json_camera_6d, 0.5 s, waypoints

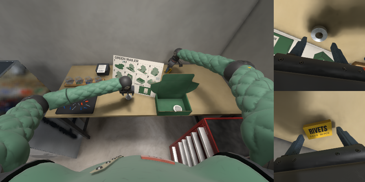R 338 -234 1127, -16 48 86, -66 60 -46, 94. L -75 27 893, 0 40 92, -100 1 0, 70. Base. Head -2 52. Camera 791, 0 -61 -79
{"right": {"position": [0.338, -0.234, 1.127], "rotation": [0.739, 0.636, -0.224, -0.656, 0.601, -0.457], "gripper": 0.094}, "left": {"position": [-0.075, 0.027, 0.893], "rotation": [0.009, 0.918, -0.397, -1.000, 0.009, -0.003], "gripper": 0.070}, "base": [0.000, 0.000, 0.000], "head": [-0.036, 0.907]}

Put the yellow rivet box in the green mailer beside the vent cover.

{"right": {"position": [0.339, -0.223, 1.144], "rotation": [0.733, 0.641, -0.228, -0.662, 0.595, -0.457], "gripper": 0.094}, "left": {"position": [-0.075, 0.026, 0.894], "rotation": [0.009, 0.918, -0.397, -1.000, 0.009, -0.003], "gripper": 0.070}, "base": [0.000, 0.000, 0.000], "head": [-0.036, 0.907]}
